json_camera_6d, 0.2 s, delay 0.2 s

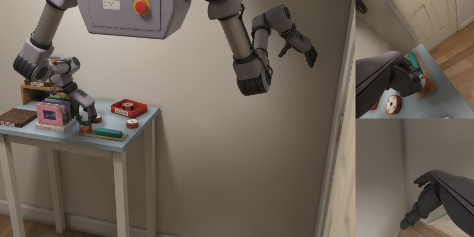R 460 -238 1735, -1 61 79, 98 17 -11, 96, tips 15 -12 123, 26 105 124, 5 106 125, -16 106 122, -40 102 103. L -388 14 1866, -1 91 41, -97 -12 23, 18, tips 15 -29 124, 22 -61 125, 5 -63 124, -12 -43 55, -28 -40 51. Base. Camera 816, 1 -92 -40
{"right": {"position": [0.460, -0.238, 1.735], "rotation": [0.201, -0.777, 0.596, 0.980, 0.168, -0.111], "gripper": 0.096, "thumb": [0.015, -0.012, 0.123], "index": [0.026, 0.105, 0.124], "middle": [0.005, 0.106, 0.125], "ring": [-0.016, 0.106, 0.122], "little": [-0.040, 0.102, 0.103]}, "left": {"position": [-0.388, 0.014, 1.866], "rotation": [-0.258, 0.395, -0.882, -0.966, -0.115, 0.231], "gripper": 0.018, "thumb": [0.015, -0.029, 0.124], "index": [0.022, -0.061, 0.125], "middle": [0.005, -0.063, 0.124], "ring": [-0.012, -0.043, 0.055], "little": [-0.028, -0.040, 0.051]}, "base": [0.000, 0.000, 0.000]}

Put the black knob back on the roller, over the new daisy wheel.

{"right": {"position": [0.460, -0.239, 1.735], "rotation": [0.200, -0.777, 0.597, 0.980, 0.168, -0.110], "gripper": 0.096, "thumb": [0.015, -0.012, 0.123], "index": [0.026, 0.105, 0.124], "middle": [0.005, 0.106, 0.125], "ring": [-0.016, 0.106, 0.122], "little": [-0.040, 0.102, 0.103]}, "left": {"position": [-0.389, 0.015, 1.866], "rotation": [-0.908, 0.166, -0.384, -0.419, -0.367, 0.830], "gripper": 0.003, "thumb": [0.016, -0.045, 0.119], "index": [0.022, -0.055, 0.123], "middle": [0.005, -0.054, 0.121], "ring": [-0.012, -0.043, 0.055], "little": [-0.027, -0.039, 0.052]}, "base": [0.000, 0.000, 0.000]}
